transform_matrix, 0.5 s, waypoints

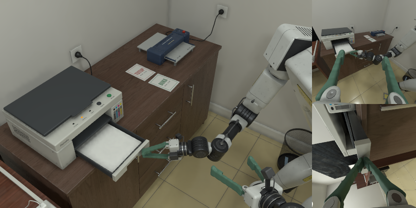R 718 -207 31, 96 -19 -20, -20 4 -98, 0. L 481 128 331, 23 -93 -28, -97 -21 -11, 124. Camera 825 656 1115, -13 -73 -67, -99 17 1
right matrix: -0.190 -0.198 0.961 0.718 -0.982 0.042 -0.186 -0.207 -0.003 -0.979 -0.203 0.031; gripper: 0.000
left matrix: -0.050 -0.972 0.230 0.481 -0.297 -0.206 -0.932 0.128 0.953 -0.115 -0.279 0.331; gripper: 0.124

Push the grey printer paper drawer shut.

right matrix: -0.191 -0.200 0.961 0.807 -0.982 0.043 -0.186 -0.295 -0.004 -0.979 -0.204 0.031
left matrix: -0.050 -0.972 0.230 0.481 -0.297 -0.205 -0.933 0.128 0.954 -0.115 -0.279 0.331
